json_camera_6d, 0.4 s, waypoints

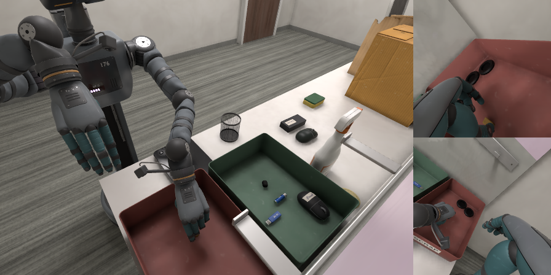R -215 18 452, -1 73 69, 59 56 -58, 96, tips 15 -12 123, 21 106 124, 4 106 125, -13 107 122, -28 104 102. L -47 251 588, 5 83 56, -32 -51 80, 24, tips 15 -20 125, 15 -73 125, 6 -44 74, -10 -40 66, -22 -39 59. Camera 634, 1 -73 -68
{"right": {"position": [-0.215, 0.018, 0.452], "rotation": [0.810, -0.395, 0.433, 0.586, 0.560, -0.585], "gripper": 0.096, "thumb": [0.015, -0.012, 0.123], "index": [0.021, 0.106, 0.124], "middle": [0.004, 0.106, 0.125], "ring": [-0.013, 0.107, 0.122], "little": [-0.028, 0.104, 0.102]}, "left": {"position": [-0.047, 0.251, 0.588], "rotation": [-0.945, 0.221, -0.239, -0.321, -0.512, 0.797], "gripper": 0.024, "thumb": [0.015, -0.020, 0.125], "index": [0.015, -0.073, 0.125], "middle": [0.006, -0.044, 0.074], "ring": [-0.010, -0.040, 0.066], "little": [-0.022, -0.039, 0.059]}}

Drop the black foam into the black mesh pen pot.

{"right": {"position": [-0.215, 0.018, 0.452], "rotation": [0.810, -0.394, 0.434, 0.586, 0.561, -0.585], "gripper": 0.096, "thumb": [0.015, -0.012, 0.123], "index": [0.021, 0.106, 0.124], "middle": [0.004, 0.106, 0.125], "ring": [-0.013, 0.107, 0.122], "little": [-0.028, 0.104, 0.102]}, "left": {"position": [0.057, 0.128, 0.577], "rotation": [-0.730, 0.389, -0.562, -0.683, -0.411, 0.603], "gripper": 0.023, "thumb": [0.015, -0.019, 0.125], "index": [0.015, -0.074, 0.126], "middle": [0.006, -0.044, 0.074], "ring": [-0.010, -0.040, 0.066], "little": [-0.021, -0.040, 0.059]}}
